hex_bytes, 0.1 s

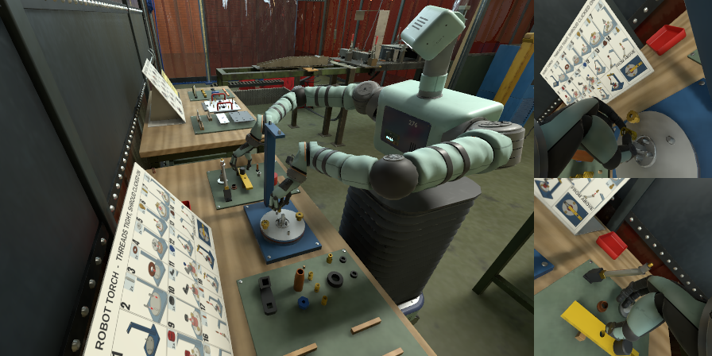R -96 533 886, 2 100 -1, -97 1 -26, 34, tips 12 16 104, 20 62 105, 5 62 105. L 48 529 623, 0 100 0, 77 0 64, 3, tips 15 -27 90, 15 -48 92, 6 -38 53. Base. Camera 624, 1 55 84, 100 -1 0

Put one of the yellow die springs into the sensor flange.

7668F27FD7F880B83194D8008008008008008008008008007FC80480A800800800FEB800800800800800800800800800800800800
